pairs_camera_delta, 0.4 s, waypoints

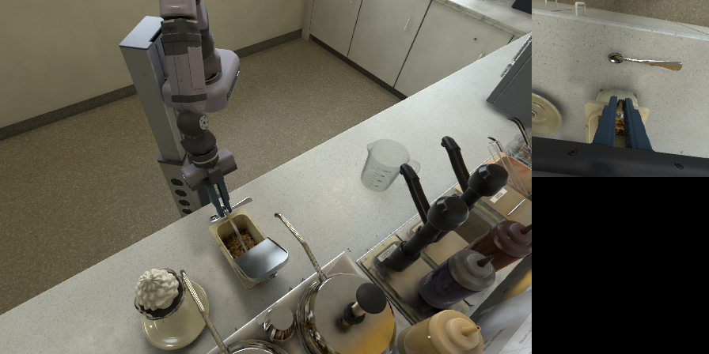R -117 93 819, 18 80 58, 82 -45 36, 12. Camera 806, 3 -61 -79

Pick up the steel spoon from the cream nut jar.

position x=+3 y=-1 z=-3 rotation rx=+0.7 ry=-0.2 rz=+0.2 grip=-12
